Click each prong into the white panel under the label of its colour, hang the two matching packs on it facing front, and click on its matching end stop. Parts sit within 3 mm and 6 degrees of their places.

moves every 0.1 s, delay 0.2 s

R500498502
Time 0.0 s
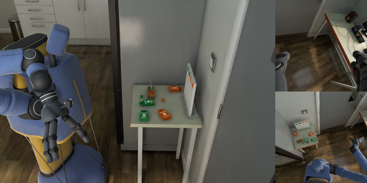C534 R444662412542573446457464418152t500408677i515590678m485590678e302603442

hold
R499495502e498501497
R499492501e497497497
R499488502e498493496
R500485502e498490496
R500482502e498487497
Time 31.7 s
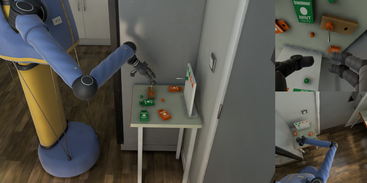C534 R532722615564577505485507599031t500473659i515526660m485525660e443657505

R490503505497498515500e522468513
R496500502e509486506
hold
hold
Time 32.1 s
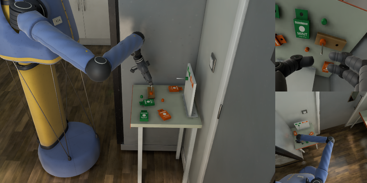C534 R526726618539592503478506597031t500473659i515526660m485525660e457639513

hold
hold
hold
R499500502
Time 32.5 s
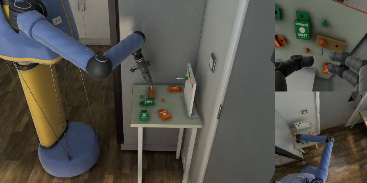C534 R526726617538593503478506597031t500473659i515526660m485525660e458638514

hold
hold
R500499502500500501500
R504503501500499509500e510483508
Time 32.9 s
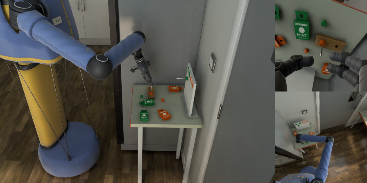C534 R526727618538593502478506597031t500473659i515526660m485525660e459638515

R508508500500499517500e520466517
R511512500500500523500e525461525
R511517501501500524500e527467534
R508524500501500518500e521476530
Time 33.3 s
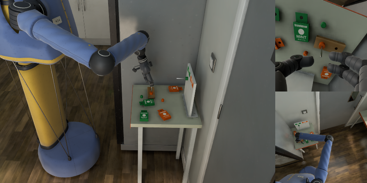C534 R527729618526597503476504597031t500473659i515526660m485525660e463631518

R504529499501500510500e512492520
R500531499501500504500
R499529500501500501500
R499523501501500500500
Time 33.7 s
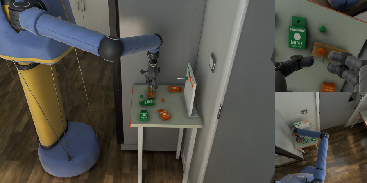C534 R530740617500600504476496597031t500473659i515526660m485525660e471621530

R500515502
R500506502
hold
R499499501
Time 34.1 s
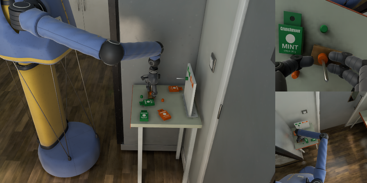C534 R531750617498600505476495597031t500473659i515526660m485525660e471627532

hold
hold
hold
R499498501
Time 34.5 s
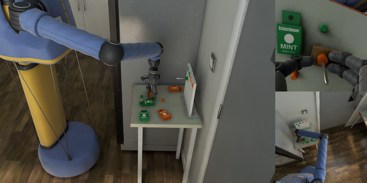C534 R531751617499600505476495597031t500473659i515526660m485525660e471628532

R499498500
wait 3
R499499502
Rt500504500i500496500m500496500
R499499502t500505500i500495500m500495500
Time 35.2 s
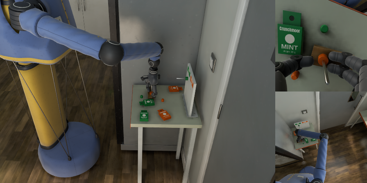C534 R530751617499600505476495597031t500473659i515526660m485525660e471627531

Ri500495500m500495500
Rt500503500i500495500m500495500
Rt500503500i500495500m500495500
Rt500503500i500495500m500495500
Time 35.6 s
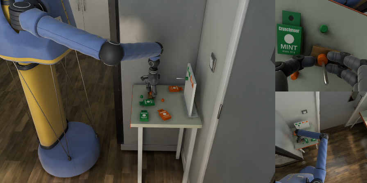C534 R530751617499600505476495597022t500477659i515522660m485521660e471628531

Rt500504500i500495500m500495500
Rt500499500i500495500m500498500
Rt500503497i500497498m500497498
R499499501t500508495i500495496m500494496
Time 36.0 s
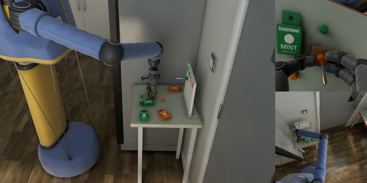C534 R530751617499600505476495597015t500480659i515517660m485516660e471628531

Rt500509495i500495496
Rt500507497i500495497
Rt500508497i500493497m500493497
Rm500492497
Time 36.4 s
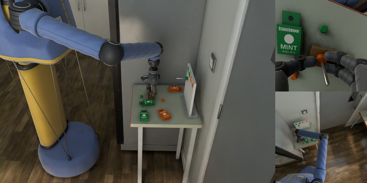C534 R530751617499600505476495597013t500480658i515516660m485515660e471628531

Rm500492496
R499498501t500509496i500492496
R499492501m500491496
R500484501
R500479501m500491495
R500477499500500499500i500491496
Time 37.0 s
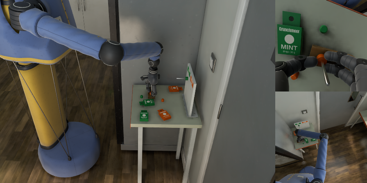C534 R530750617499600505476495597012t500481658i515516660m485515660e471627531

R502476495500501495500
R505474491501502489500t500510495i500491495m500490495
R508473487501503483500e483485468
R509473482501503479500i500490494m500490494
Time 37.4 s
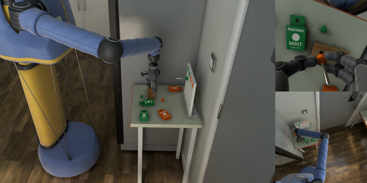C534 R531740616502600505477495597012t500481658i515516660m485515660e470622527

R510474480501503477500t500511494
R512476479502503475500
R513477479502503474500
R512479479502503474500e463511458
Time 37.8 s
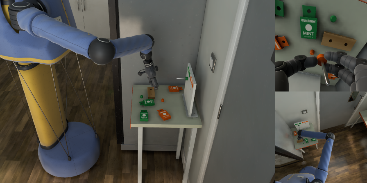C534 R536729609530595506480500598012t500481658i515516660m485515660e461616512

R512480480503503473500e459515458
R512482480504503474500e452530459
R510485482503502477500e451539463
R509487484502501480500e455539471
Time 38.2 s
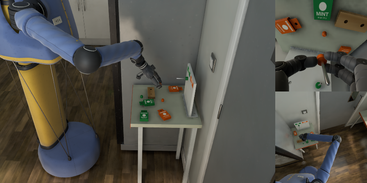C534 R543720600563577507486503599012t500481658i515516660m485515660e447619495

R508488487502501482500e459536476
R508489488503501482500e464533482
R509489487503500482500e469532488
R509489487502500482500e474533493
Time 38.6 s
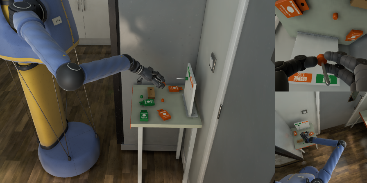C534 R547713592582556507490503599012t500481658i515516660m485515660e430634484

R510488485502500481500e475539498
R512487484503500478500e476546503
R513485481503500475500e479546507
R512486480503500475500e484542510
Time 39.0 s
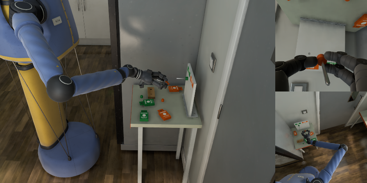C534 R551708586593535508491502600012t500481658i515516660m485515660e419647480

R511487483502500478500
R506493492501500486500t500510495m500489494
hold
hold
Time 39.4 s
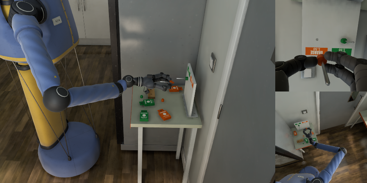C534 R557701577599505509491500600012t500481658i515516660m485515660e412661483

hold
hold
R512507500
R526515500
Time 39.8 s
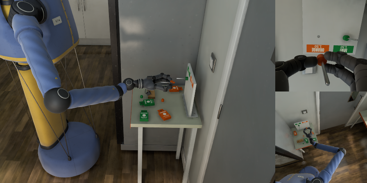C534 R557701577600500509491500600012t500481658i515516660m485515660e412664484

R533519500e519506515
R533518500e520504516
R531515499
R529512499
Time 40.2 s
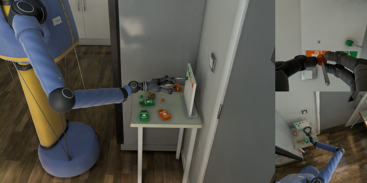C534 R566707577600500509491500600012t500481658i515516660m485515660e417666488

R524506500
R520500500
R514498500
R509499501e508496503
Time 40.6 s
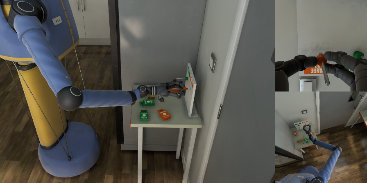C534 R579712576600499509491500600012t500481658i515516660m485515660e424668495

Re505496501
R503498501
hold
hold
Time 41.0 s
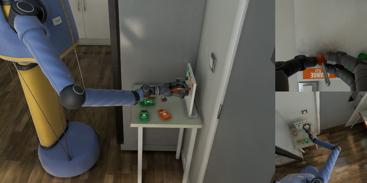C534 R583712576600500509491500600012t500481658i515516660m485515660e427667496

hold
hold
R501499501
hold
